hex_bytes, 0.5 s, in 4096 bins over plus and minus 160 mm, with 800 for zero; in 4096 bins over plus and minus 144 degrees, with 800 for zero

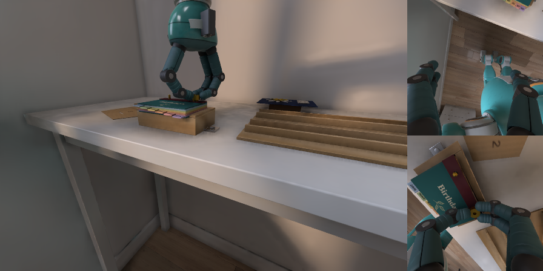R -16 42 306, 1 100 0, 76 -1 65, 7, tips 0 -15 129, 12 8 130, -12 10 130. L -210 -113 125, 0 100 0, 98 0 -22, 126, tips 0 75 145, 12 -74 147, -12 -74 147. Base. Camera 91, 0 35 94, 100 0 0

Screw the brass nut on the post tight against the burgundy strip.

8047F47F680280384CFFF80081C7FC8008008008007E47F3800800800800800800000800800800800800800800800800800800800
